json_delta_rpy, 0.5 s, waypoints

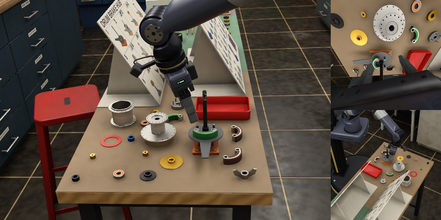R 470 -293 96, -26 0 -97, -2 -100 0, 74. Camera 682 545 573, -16 -86 -48, -97 22 -7

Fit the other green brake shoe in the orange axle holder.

{"arm": {"position": {"x": 10.1, "y": -76.9, "z": 4.1}, "rotation": {"roll": 0.5, "pitch": -0.4, "yaw": -54.4}}}
